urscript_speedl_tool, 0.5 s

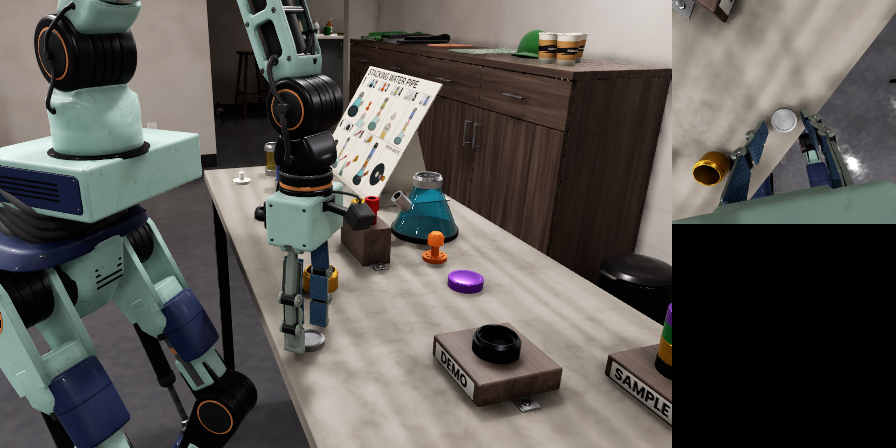R -34 383 650, 0 100 0, -40 0 -92, 60. Base. Camera 1192, 0 35 94, 100 -1 0

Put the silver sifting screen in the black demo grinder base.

speedl(in_tool([0.000, 0.000, 0.025, 0.00, 0.00, 0.00]), a=5)
rq_move(144)
set_base([0.000, 0.000, 0.000])
